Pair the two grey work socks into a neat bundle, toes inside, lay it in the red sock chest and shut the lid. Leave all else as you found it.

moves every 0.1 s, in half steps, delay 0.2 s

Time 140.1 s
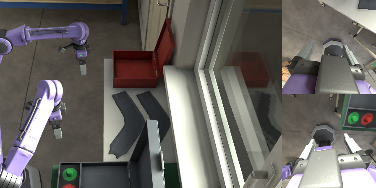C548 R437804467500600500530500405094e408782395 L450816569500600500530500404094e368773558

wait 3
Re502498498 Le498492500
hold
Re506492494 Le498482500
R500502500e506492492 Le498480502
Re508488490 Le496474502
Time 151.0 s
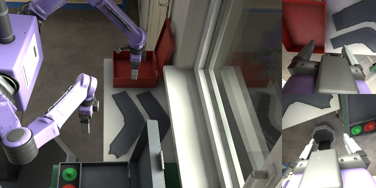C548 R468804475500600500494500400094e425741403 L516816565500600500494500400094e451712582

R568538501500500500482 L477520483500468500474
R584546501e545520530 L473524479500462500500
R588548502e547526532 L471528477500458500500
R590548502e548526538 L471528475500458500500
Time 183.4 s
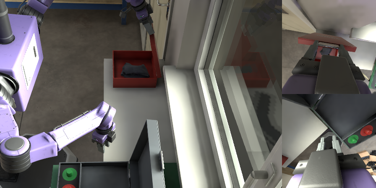C548 R485816452500600500451500413024e422747399 L531775597546589503506501400070e433718632

L394572496498502500500e441568568
L402582496e453606572
L410594496500502500500e459630566
L420600497500502498500e462640552
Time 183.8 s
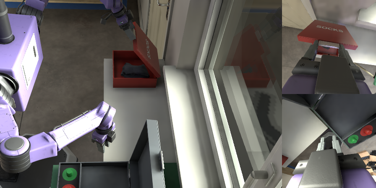C548 R485816452500600500451500413024e422747399 L510785596548588503506500400070e419724645

L430608497e462626536
L442612498500500498500
L456608500
L468600501500500498500
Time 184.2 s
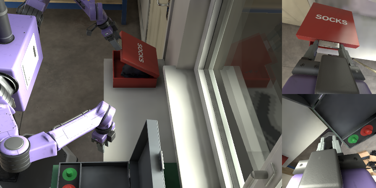C548 R485816452500600500451500413024e422747399 L494802595550587503505500400070e412748655

L480586499
L486574501
L492560502
L496548504500502502500
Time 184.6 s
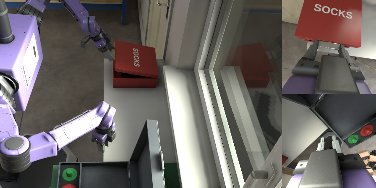C548 R485816452500600500451500413024e422747399 L487819595552586503506500400070e406760657

L498538504
L500528504500502500500
L502522504
L504516504
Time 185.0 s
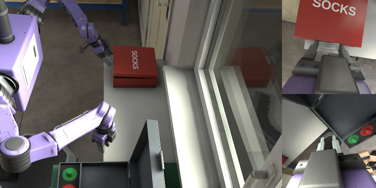C548 R485816452500600500451500413024e422747399 L486827595552586503506500400070e407760657

L504514504
L504512504
L504510504
L504510504
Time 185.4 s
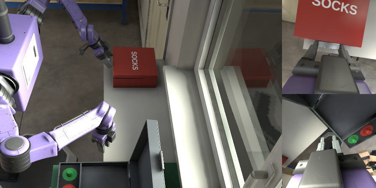C548 R485816452500600500451500413024e422747399 L486830595552585503506500400070e408759657

L504510504
L504510504
hold
hold
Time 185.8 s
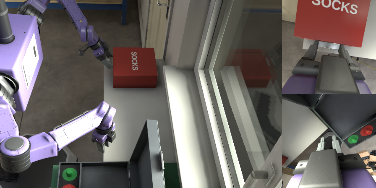C548 R485816452500600500451500413024e422747399 L486831595552585503506500400070e408759657

L502510504500502502524
L498506504
L492490502500500508500
L482466499499500516500
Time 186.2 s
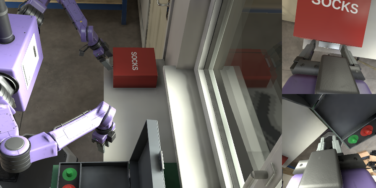C548 R485816452500600500451500413024e422747399 L486832595551586503505500400094e408759657

L474440499499500530500
L470422499498500540500
L470412499496500544500
L474414499496500542500
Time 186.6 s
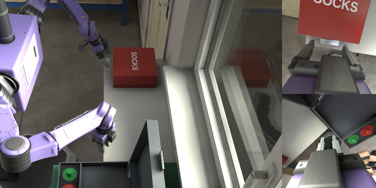C548 R485816452500600500451500413024e422747399 L482824595541591502505500400094e406760657

L480430497499500534500
L486450499499500524500
L492474500
L498490500500500506500
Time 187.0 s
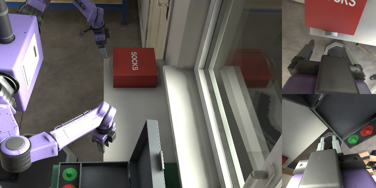C548 R485816452500600500451500413024e422747399 L478810595518598501505500400094e410752656

hold
hold
L500500500
hold
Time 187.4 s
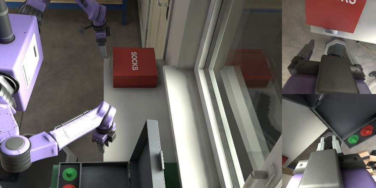C548 R485816452500600500451500413024e422747399 L477808595514599501505500400094e412748655

hold
hold
hold
hold
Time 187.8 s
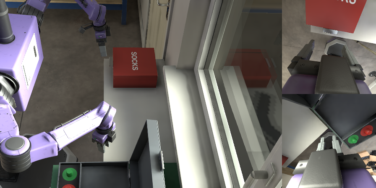C548 R485816452500600500451500413024e422747399 L477808595514599501505500400094e412748655

hold
hold
hold
hold
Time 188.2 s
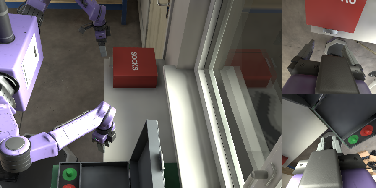C548 R485816452500600500451500413024e422747399 L477808595514599501505500400094e412748655

done
